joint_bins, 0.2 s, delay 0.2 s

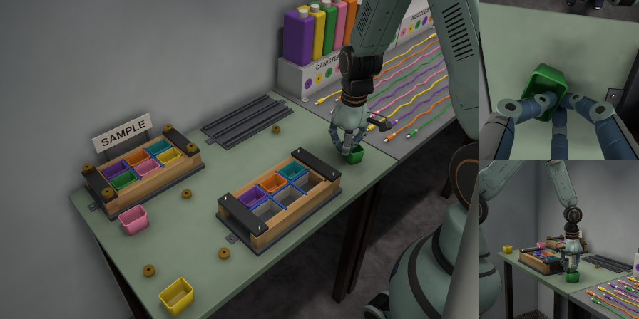R joints 23 26 125 10 21 -97, 337 -154 823, 0 0 -100, 41 91 0, 4, tips 0 -12 147, 7 4 147, -9 6 147. Torso joints 251. Base. Camera -93 534 1496, 59 -46 -67, -65 -76 -5

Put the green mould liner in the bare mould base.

128 124 128 127 132 129 0 128 129 127 126 126 126 130 127 127 128 128 128 128
